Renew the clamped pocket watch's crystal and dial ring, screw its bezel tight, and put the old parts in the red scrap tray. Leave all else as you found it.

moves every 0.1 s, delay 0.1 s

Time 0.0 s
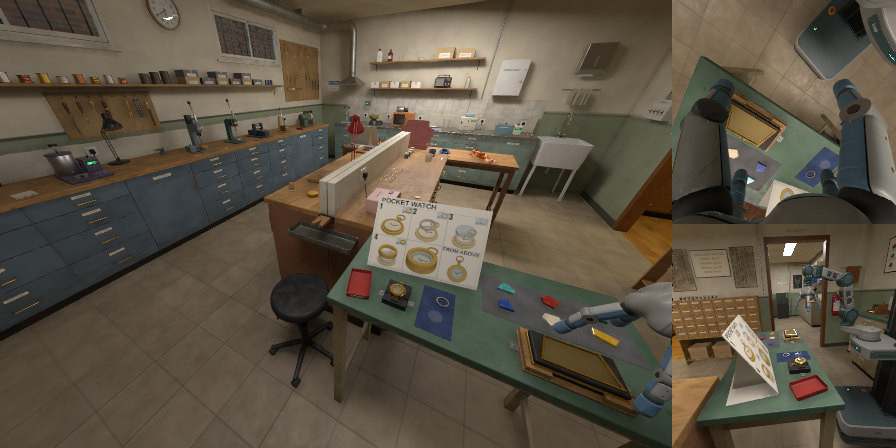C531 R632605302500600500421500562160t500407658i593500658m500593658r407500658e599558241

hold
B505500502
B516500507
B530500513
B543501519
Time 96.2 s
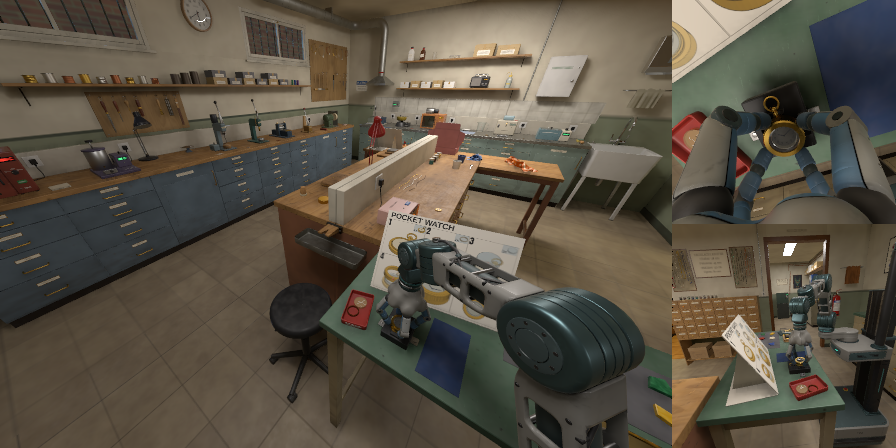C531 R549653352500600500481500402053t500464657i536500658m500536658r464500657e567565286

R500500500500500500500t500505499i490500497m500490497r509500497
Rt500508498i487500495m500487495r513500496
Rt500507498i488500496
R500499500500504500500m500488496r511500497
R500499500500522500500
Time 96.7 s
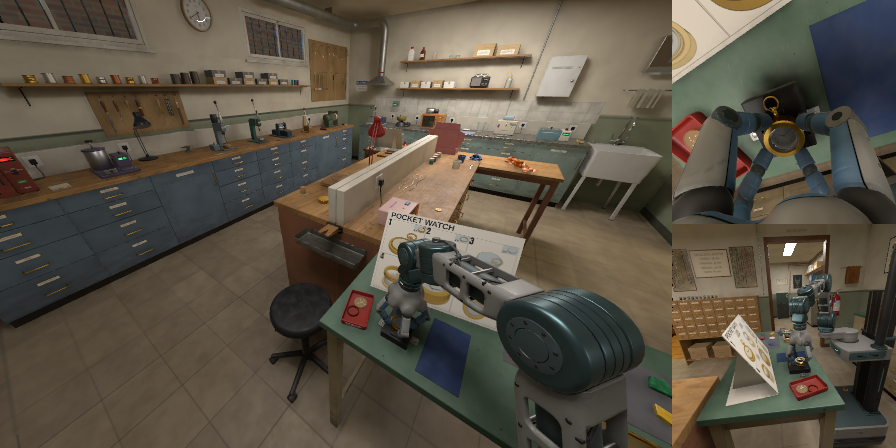C531 R549653352500600500481500402051t500465657i535500657m500534657r465500657e567565286

R500500500500541500500
R501500499500550500500
R500499500500552500500
R500499500500553500500
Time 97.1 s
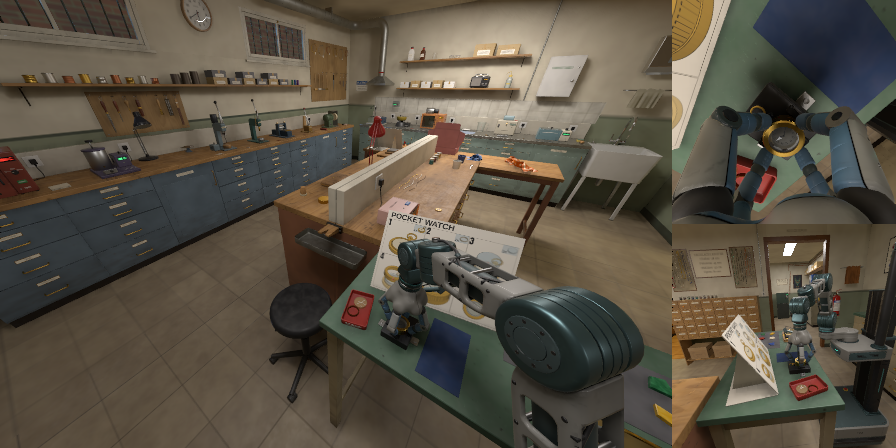C531 R549653352500600500428500430051t500465657i535500657m500534657r465500657e566564286

R500500500500552500500
R501500500500552500500
R501499500500552500500
R501500500500552500500
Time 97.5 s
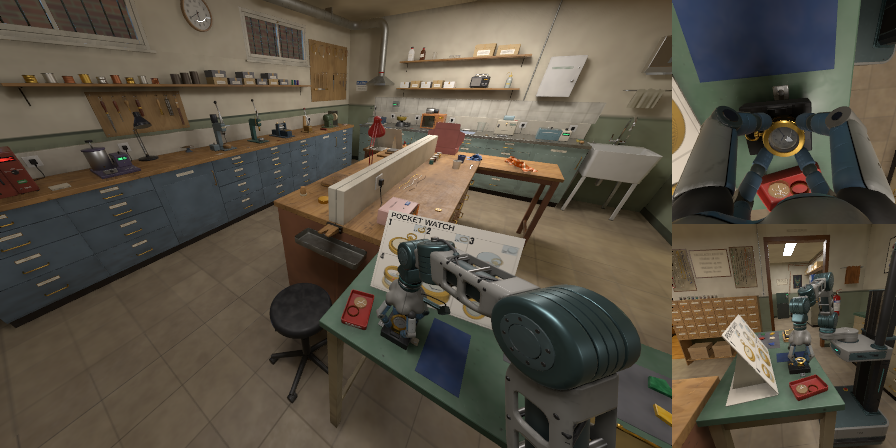C531 R549653352500600500400500502051t500465657i535500657m500535657r465500657e565563286

R500500500500552501500
R500499500500552501500e500500500
R500500499500552500500
R501500499500552500500
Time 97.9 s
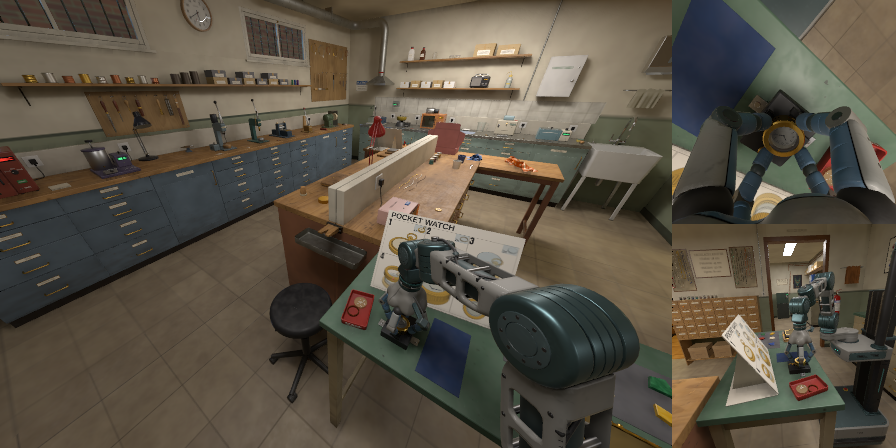C531 R549653352500600500431500572051t500465657i535500657m500535657r465500657e563562286

R500500500500552500500
R500500500500552501500
R500499500500552501500
R501499500500552500500
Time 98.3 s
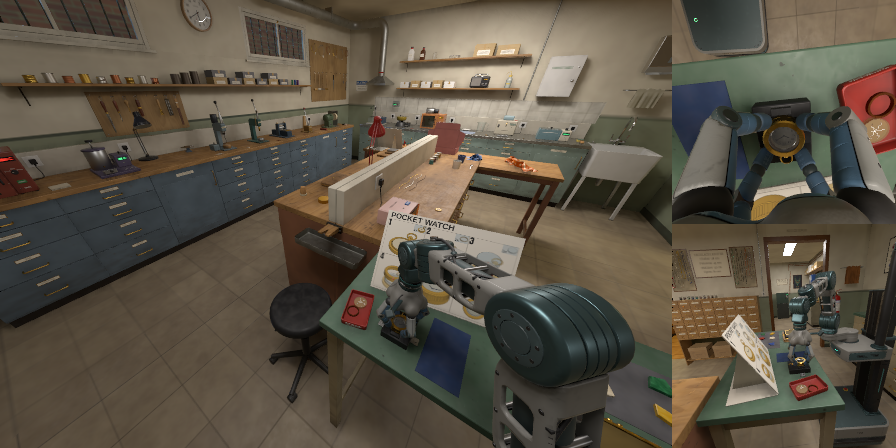C531 R549653352500600500503500600051t500465657i535500657m500535657r465500657e562562286

R501500500500552500500
R500500499500552500500
R500500499500552500500
R500500499500552500500
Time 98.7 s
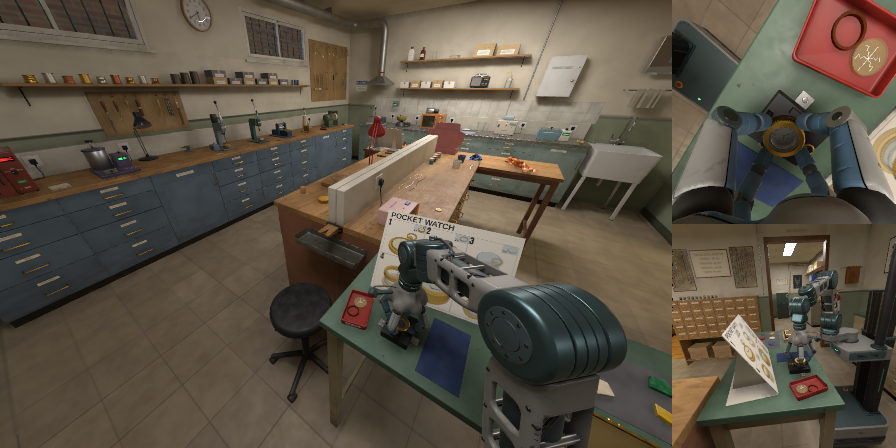C531 R549653352500600500573500568051t500465657i535500657m500535657r465500657e559561286

R500500500500552500500
R501500500500552500500
R501499500501552500500
R500499499501552500500
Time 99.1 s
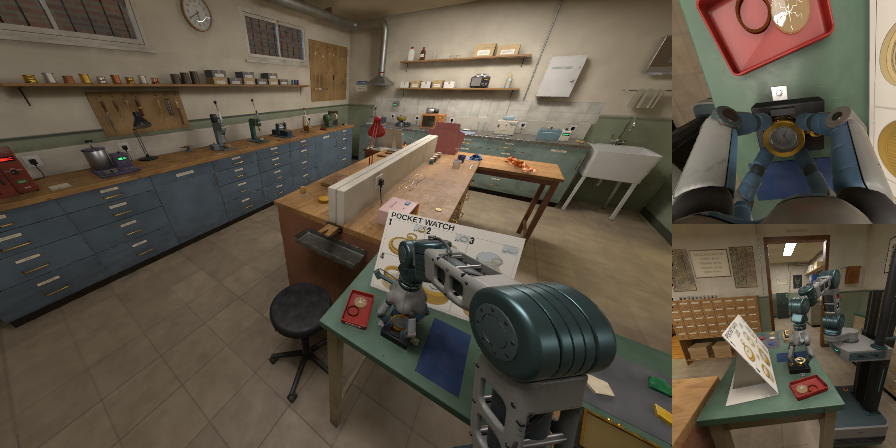C531 R549653352500600500600500496051t500465657i535500657m500534657r465500657e556561286

R500500499500552500500
R500500500500552500500
R500500500500552500500
R500500500500552500500
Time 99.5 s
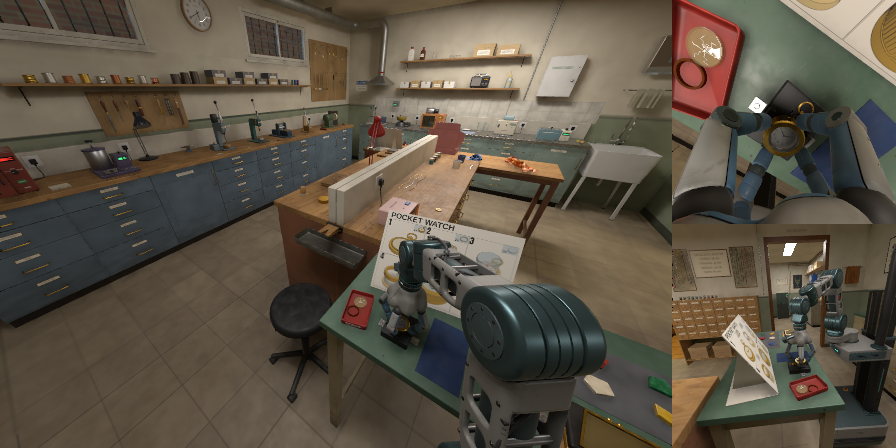C531 R549653352500600500568500427051t500465657i535500657m500534657r465500657e553560286

R501500500500549500500
R501500499500530500500i490500497r512500496
R500499499500510500500
hold
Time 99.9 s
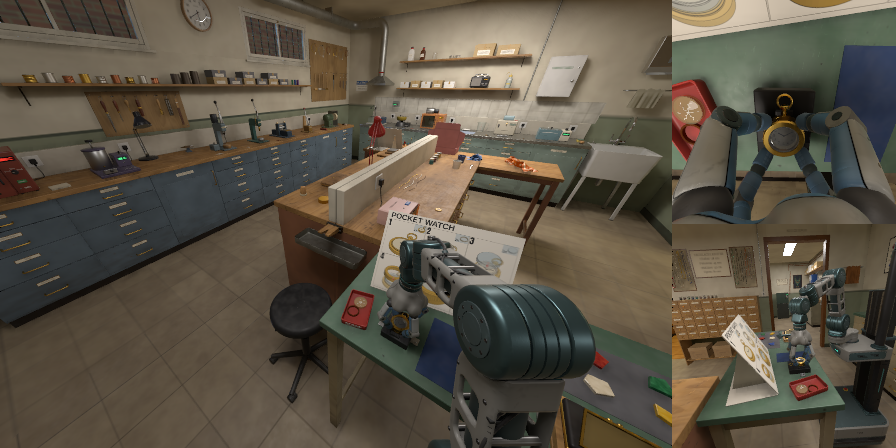C531 R549653352500600500518500402051t500465657i535500657m500534657r465500657e550560285

R500500500
Rt500505498i492500497m500491497r509500497
Rt500502499i497500499m500497499r503500499
Rt500499500i501500500m500501500r499500500
Rt500497500i503500500m500503500r497500500
Rt500495500i505500500m500505500r495500500
hold
Ri503500500m500504500r497500500
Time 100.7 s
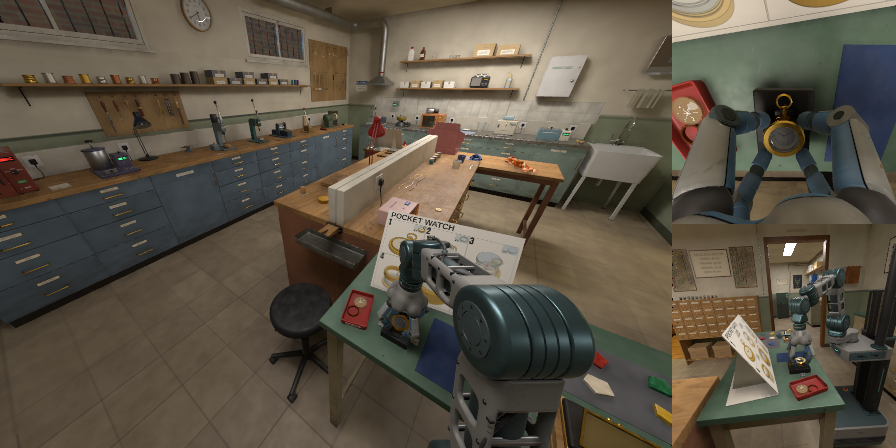C531 R549653352500600500518500402057t500462657i538500657m500538657r462500657e550560286

Rt500499501i502500500r498500500
Rt500499501
hold
R500500500500497500500
R500500500500479500500
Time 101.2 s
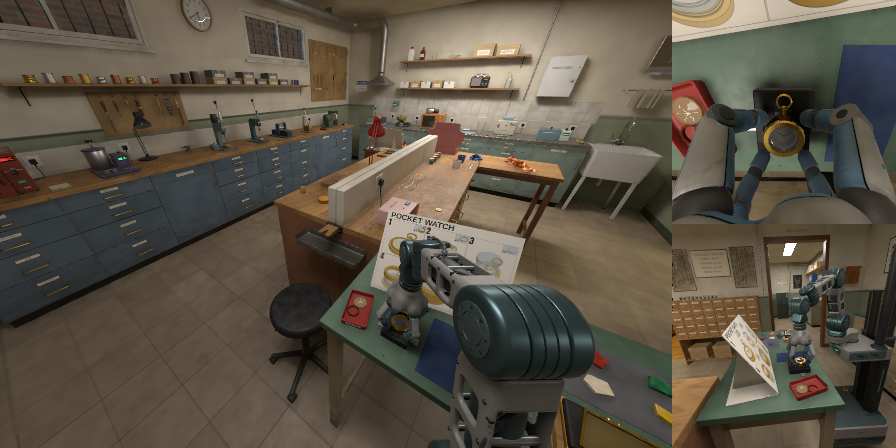C531 R549653352500600500519500402064t500458658i541500657m500542657r459500657e550560286

R500499500500460500500
R501499500500451500500e511500500
R500500500500450500500
R501500500500450500500
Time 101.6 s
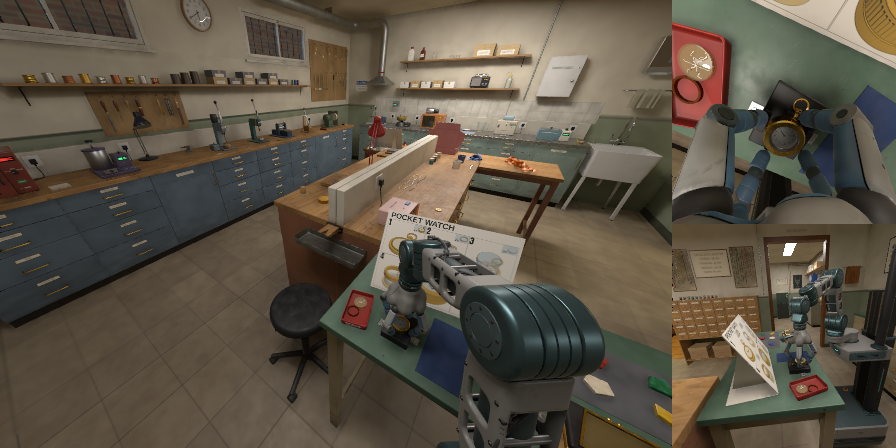C531 R549653352500600500570500429064t500458658i542500657m500542657r459500657e553560286

R500500500500449500500
R500500500500449500500
R500500500500450500500
R500500500500450500500
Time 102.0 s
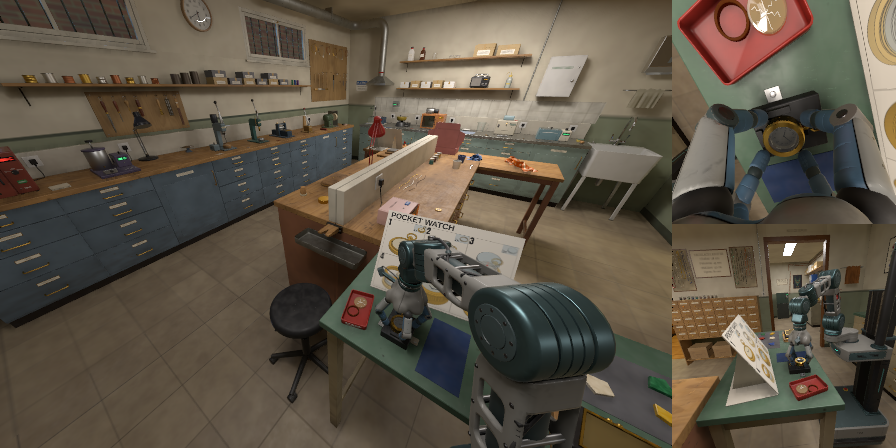C531 R549653352500600500600500498064t500458658i542500657m500542657r459500657e556561286

R500500500500449500500
R500500500500449500500
R500500500500450500500
R500500500500450500500
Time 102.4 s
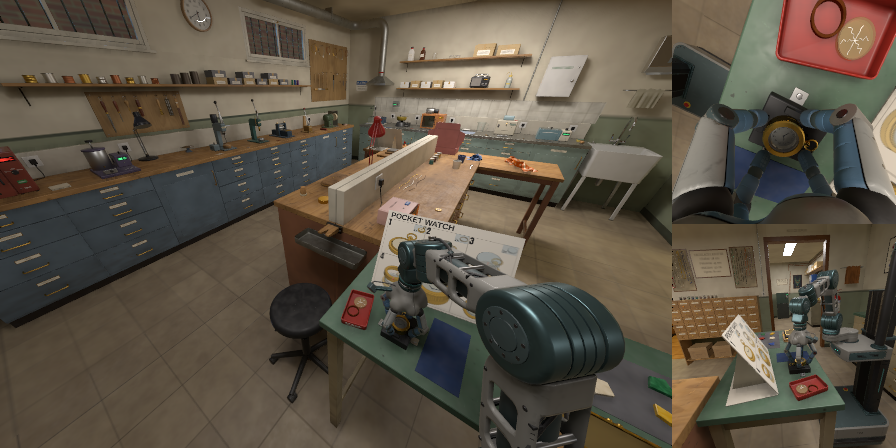C531 R549653352500600500573499568064t500458658i542500657m500542657r459500657e558561286

R500499500500450500500
R500499500500450500500
R500500499499449500500
R500500500499449500500
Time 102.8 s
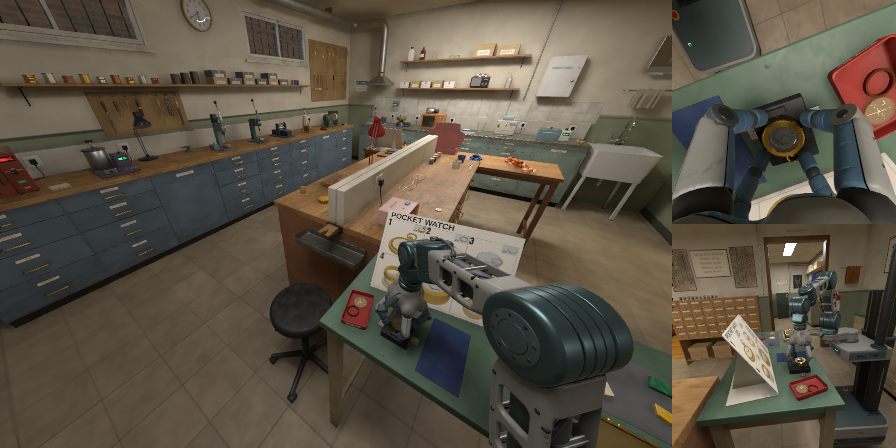C531 R549653352500600500506500600064t500458658i542500657m500542657r459500657e561562286

R500500500500450500500
R500500500500450500500
R501500500500450500500
R501500500500450500500
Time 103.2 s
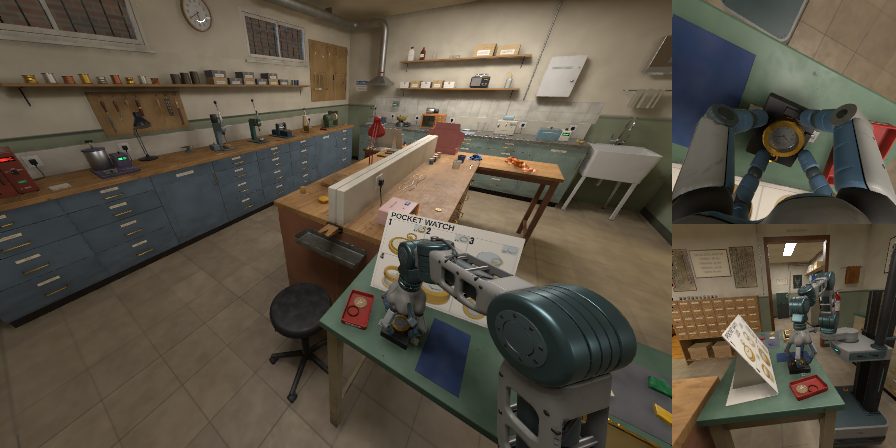C531 R549653352500600500435500576064t500458658i542500657m500542657r459500657e563562286

R500500500500449500500t500505500i496500500m500495500r504500500
R500500500500449500500
R500500500500453500500t500505500i496500500r504500500
R500500500500471500500t500505500i496500500m500495500r504500500
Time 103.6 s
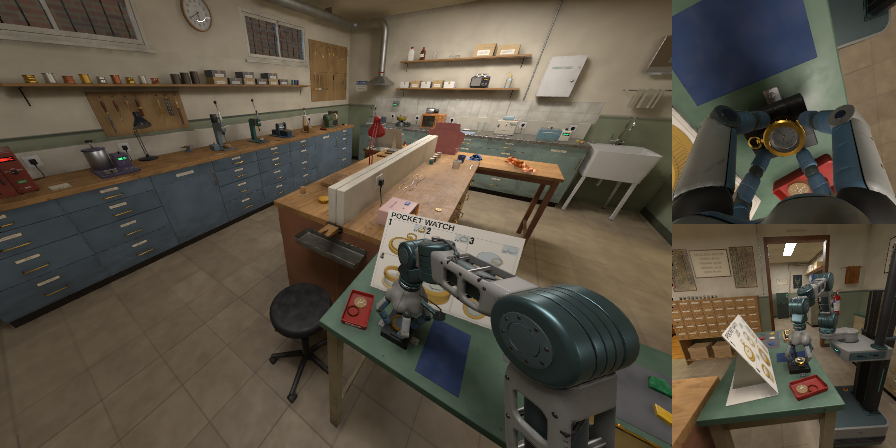C531 R549653352500600500401500510056t500463658i538500657m500538657r462500657e565563287

Rt500505500i496500500m500495500r504500500
R500500500501499500500t500501500i496500500m500500501r504500500
Rt500502499i499500500m500498499r501500500
Rt500511496i486500495m500484494r514500495
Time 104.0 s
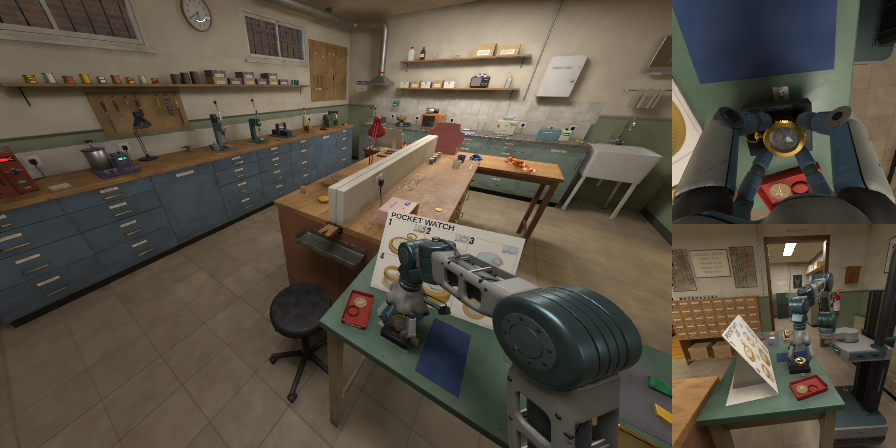C531 R549653352500600500400500493053t500465658i536500658m500537658r464500658e565563286

R500500500500504500500t500520492i473500488m500471487r527500488
R500500500500521500500t500525488i464500482m500463481r535500482
R500499500500539500500t500524489i466500483m500464482
R500499500500548500500
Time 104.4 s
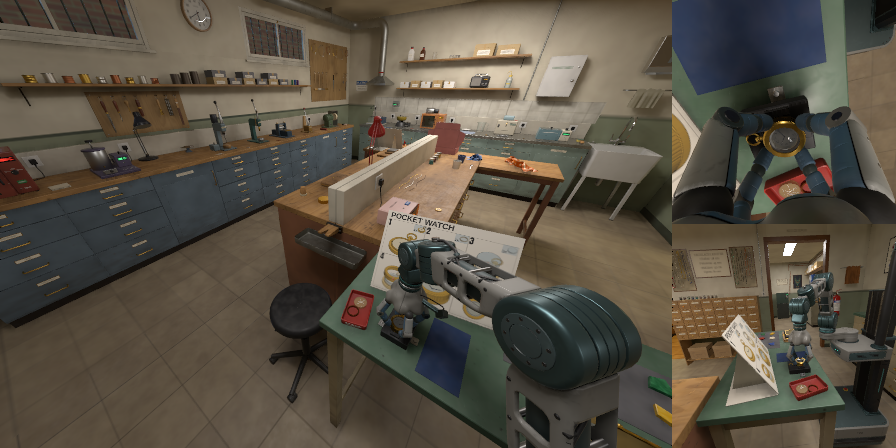C531 R549653352500600500401500515049t500467657i534500657m500535657r466500657e565563286

R500499500500549500500
R500499500500549500500i466500483
R500500500500549500500
R500500500500550501500
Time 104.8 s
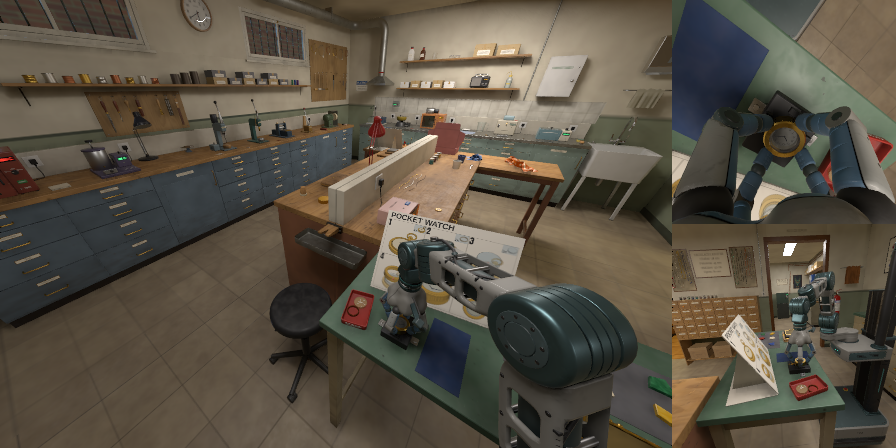C531 R549653352500600500437500578048t500467657i534500657m500535657r466500657e563562286

R500499500500550501500
R500499500500549500500
R500499500500549500500
R500499500500549500500
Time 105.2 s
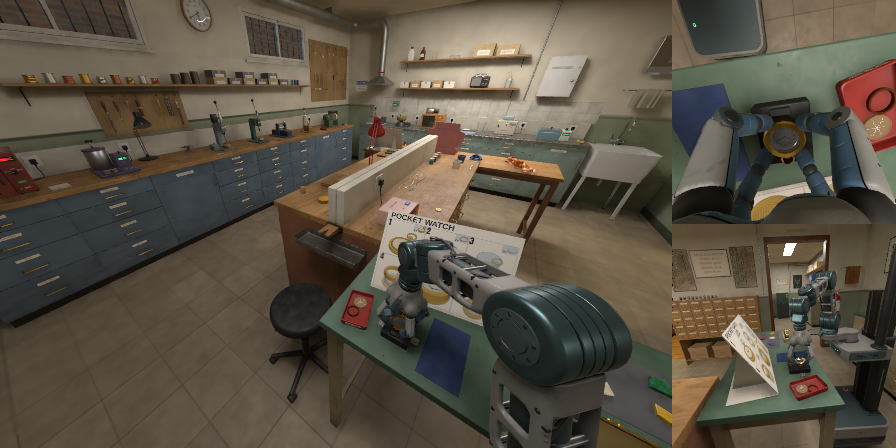C531 R549653352500600500507500600048t500467657i534500657m500535657r466500657e561562286

R501500500500549500500
R501500500500550500500e499499500
R501499500500550500500
R501499500500550501500
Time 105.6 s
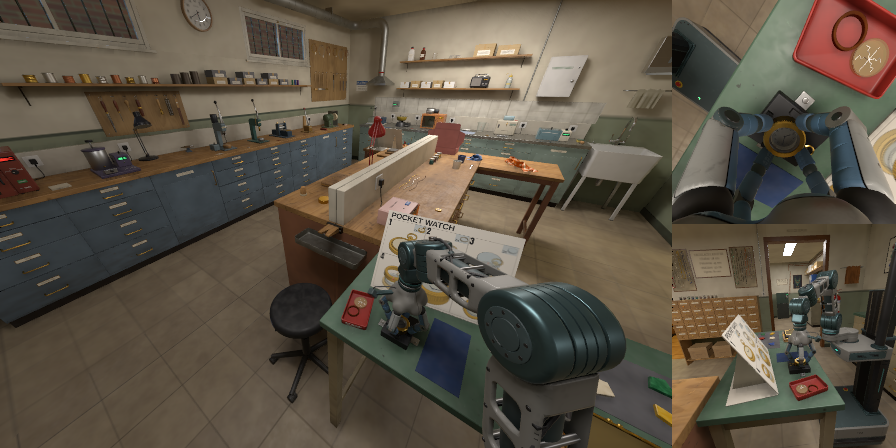C531 R549654352500600500572500569049t500467657i534500657m500535657r466500657e559561286

R501500500500547500500
R501499500500530500500
R501499500500513500500
hold
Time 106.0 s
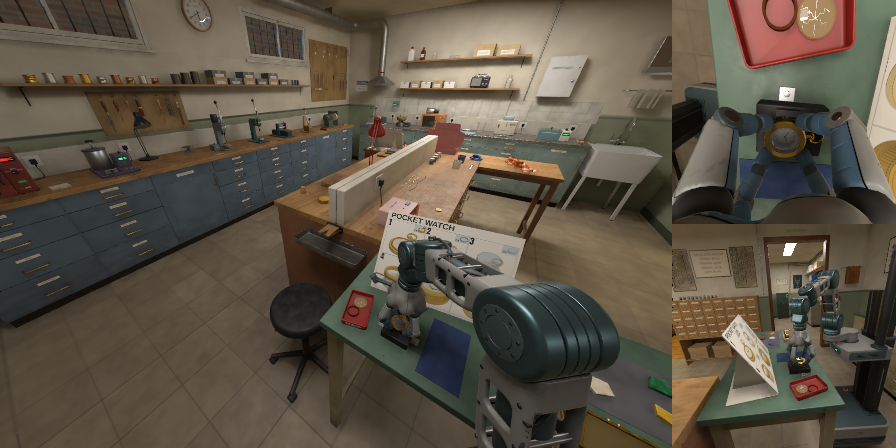C531 R549654352500600500597500525049t500468656i534500657m500535657r467500657e558561286

hold
Rt500517493i473501488m500472487r526501488
Rt500506498i491500497m500490497r509500497
Rt500499500i501500500m500501500r499500500
Rt500497500i503500500m500503500r497500500
Rt500496500i504500500m500505500r495500500
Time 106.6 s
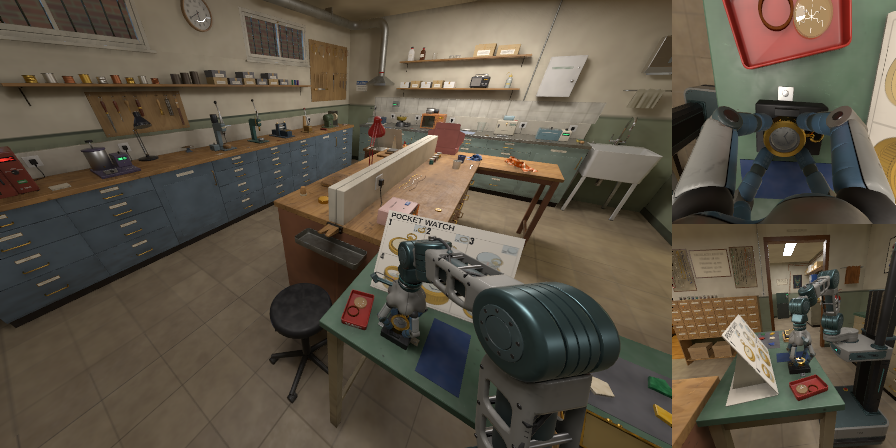C531 R549654352500600500597500523052t500465657i536500657m500536657r465500657e557561286

Rt500491500i509500500m500509500r491500500
Rt500490500i507500500m500507500
Rt500494500m500504500
Rt500499500i501500500
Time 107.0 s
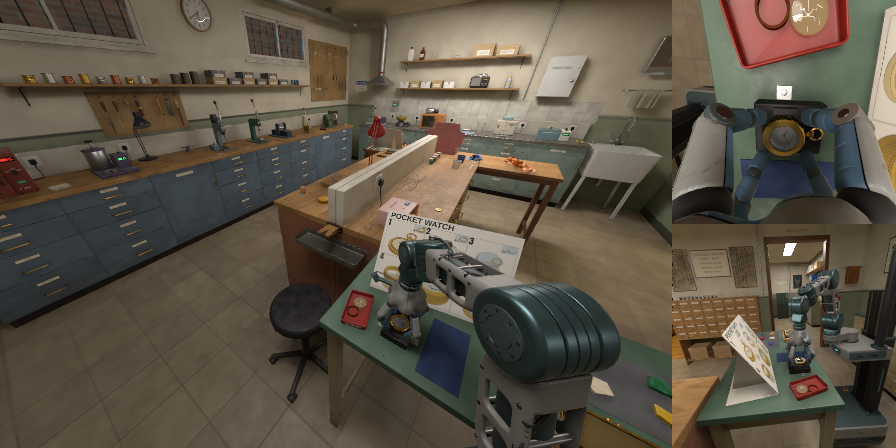C531 R549653352500600500598500522070t500455657i544500657m500544658r457500657e557561286

hold
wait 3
R500496499
R500491499
R500484500
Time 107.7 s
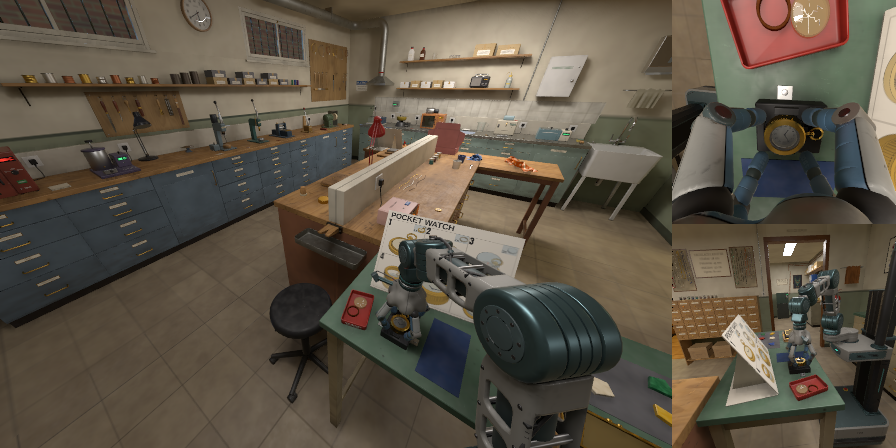C531 R549652352500600500598500522070t500455657i545500657m500545658r455500657e557561286

R500477500
R500469496
R500463491
R500460482500500500500
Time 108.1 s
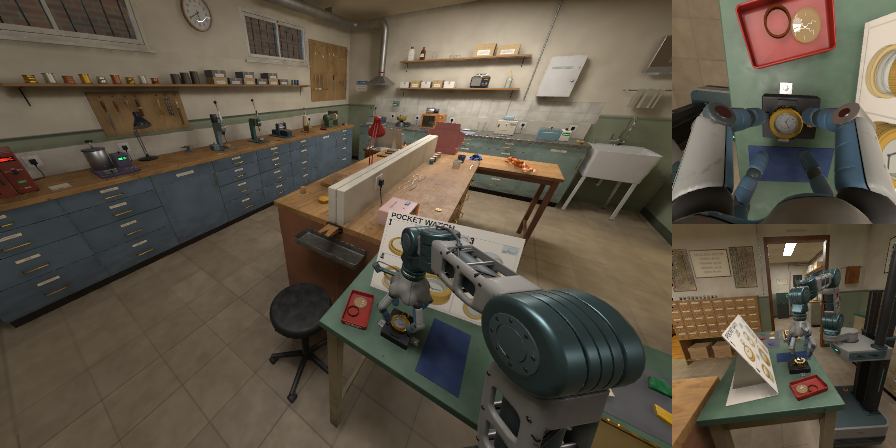C531 R549641351500600500598500522070t500455657i545500657m500545658r455500657e558560282

R500462474
R500468469
R501475468
R501481471
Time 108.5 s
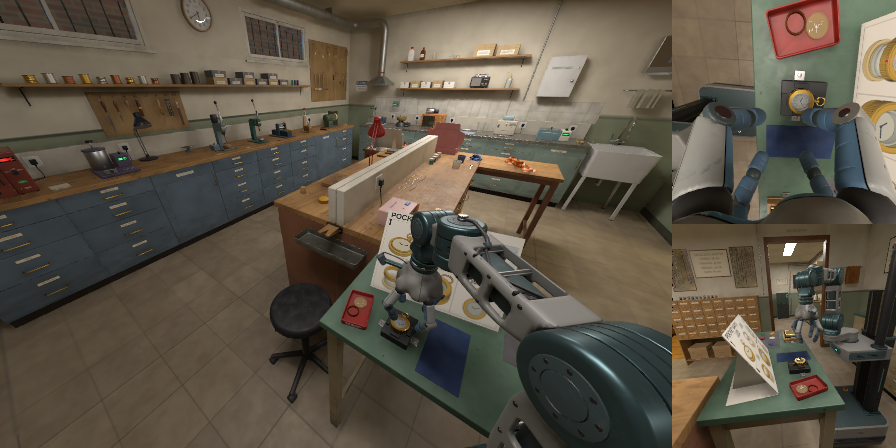C531 R549626340500600501598500522070t500455657i545500657m500545658r455500657e559557270

R500485476
R500490484
R500494490
hold
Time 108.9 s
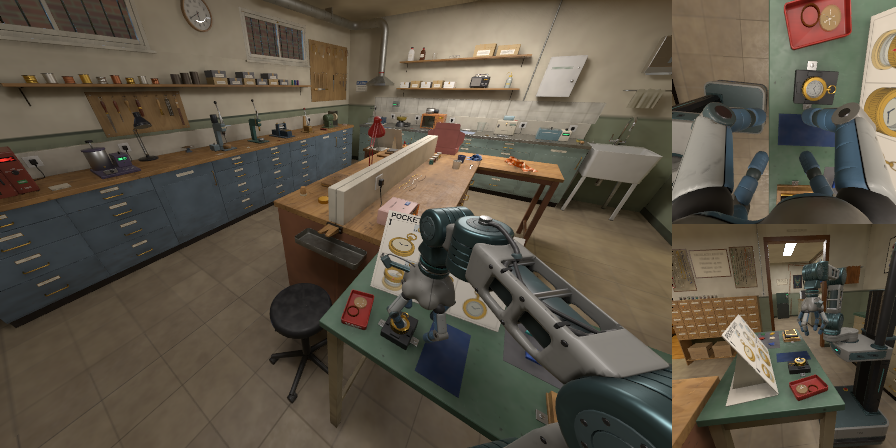C531 R549620331500600501598500522070t500455657i545500657m500545658r455500657e561557260

hold
R500500500
hold
hold
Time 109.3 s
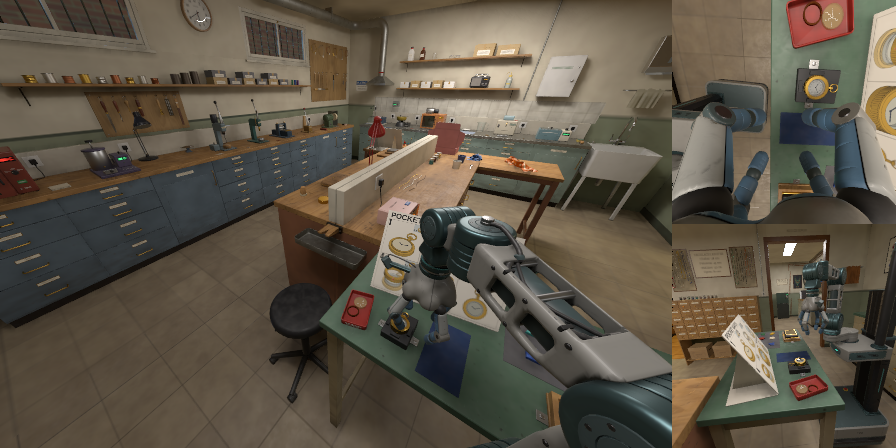C531 R549620330500600500598500522070t500455657i545500657m500545658r455500657e561557259

hold
hold
hold
hold
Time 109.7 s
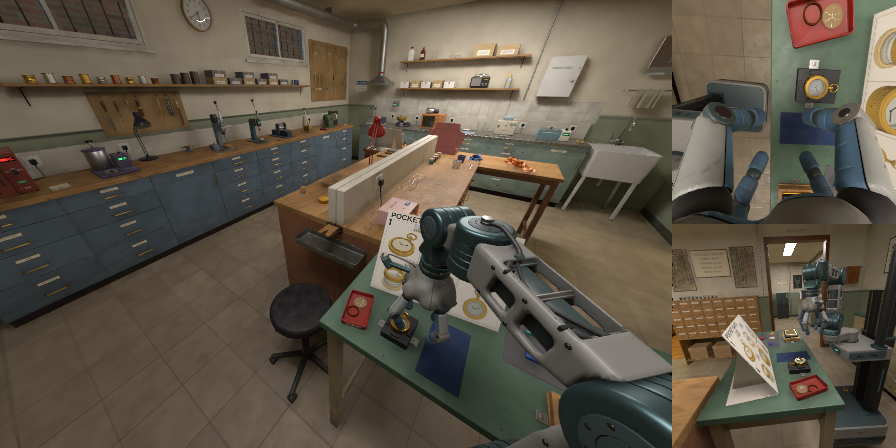C531 R549619330500600500598500522070t500455657i545500657m500545658r455500657e561557259

hold
hold
hold
hold
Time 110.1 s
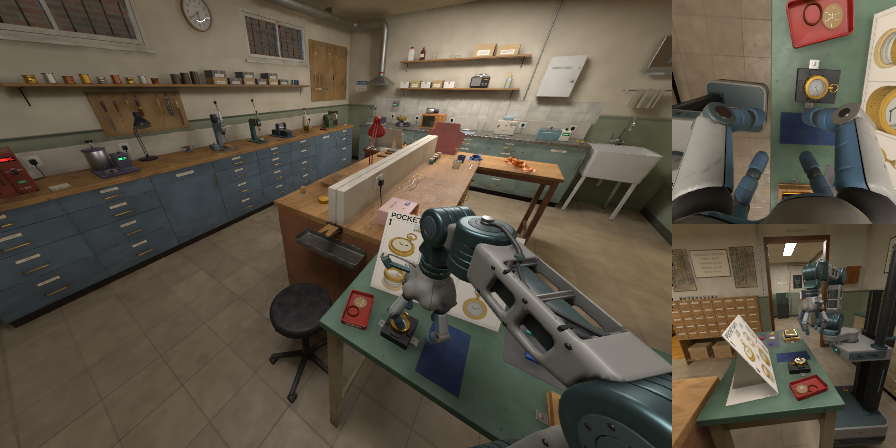C531 R549619330500600500598500522070t500455657i545500657m500545658r455500657e561557259

done
